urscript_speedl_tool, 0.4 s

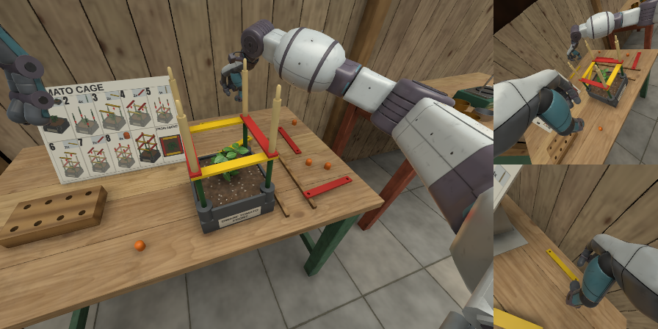R -55 341 760, -1 100 1, -61 -1 79, 24, tips 24 28 133, 25 89 135, 9 55 92. L -247 98 165, 0 100 0, -21 0 -98, 36, tips 21 -30 153, 34 -86 154, 9 -86 155. Base. Head -32 43. Camera 494, 0 68 73, 100 0 0

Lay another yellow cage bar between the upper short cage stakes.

speedl(in_tool([0.028, 0.156, 0.165, -0.01, -0.01, 0.55]), a=5) # right
rq_move(205) # right
set_thumb([0.000, 0.000, 0.000]) # right
set_index([0.000, 0.000, 0.000]) # right
set_middle([0.000, 0.000, 0.000]) # right
speedl(in_tool([0.000, 0.001, 0.001, 0.01, -0.01, 0.00]), a=5) # left
rq_move(178) # left
set_thumb([0.000, 0.000, 0.000]) # left
set_index([0.000, 0.000, 0.000]) # left
set_middle([0.000, 0.000, 0.000]) # left
set_base([0.000, 0.000, 0.000])
set_head([0.00, 0.00])
